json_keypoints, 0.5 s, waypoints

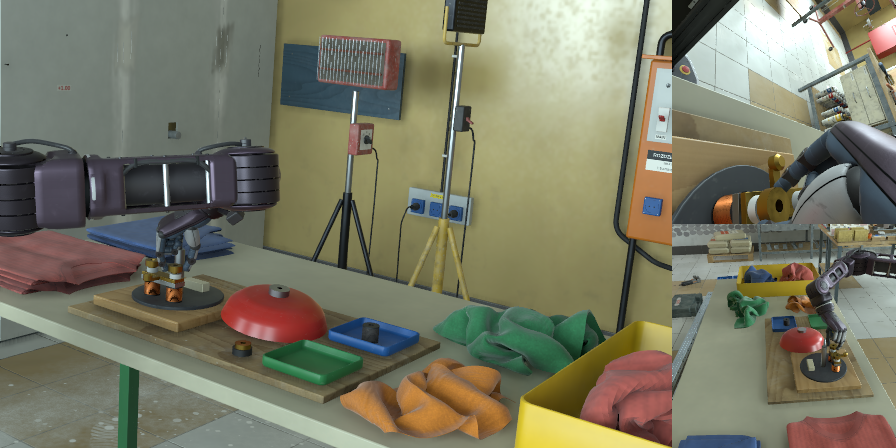R 497 -54 103, 19 18 -97, -69 72 0, 13, tips 12 21 104, 13 56 106, 5 36 62, -8 34 56, -18 33 50. Base. Camera -644 -1061 505, 84 51 -20, 53 -84 7
{"arm": {"points": [474.1, -74.7, 218.7, 508.3, -65.4, 102.9, 485.6, -41.7, 102.7], "thumb": [12.4, 20.9, 104.5], "index": [12.9, 56.3, 106.2], "middle": [4.8, 36.2, 61.8], "ring": [-8.3, 33.8, 55.5], "little": [-18.1, 32.8, 49.8]}, "base": [0.0, 0.0, 0.000]}

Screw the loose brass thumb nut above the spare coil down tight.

{"arm": {"points": [466.2, -54.4, 218.4, 498.1, -63.1, 102.6, 496.6, -43.1, 102.5], "thumb": [13.9, 36.5, 100.4], "index": [15.4, 39.7, 100.5], "middle": [4.9, 36.3, 58.1], "ring": [-8.3, 33.8, 52.5], "little": [-17.1, 32.8, 47.8]}, "base": [-0.3, 0.0, 0.000]}
